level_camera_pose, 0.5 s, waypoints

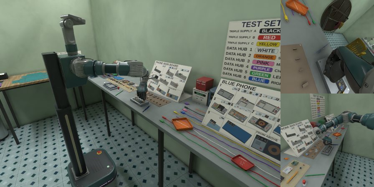R 8 533 1119, 2 100 -5, -27 -4 -96, 0, tips 17 38 106, 19 55 108, 7 44 71, -10 41 63, -21 40 57. Base. Camera 565, -2 39 92, 100 5 0
R502633530502600495473496404000t500500500i500500500m500500500r500500500l500500500 B500500500

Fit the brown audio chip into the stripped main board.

R492633530498600495423495436000t500501500i500498499m500500499l501500499
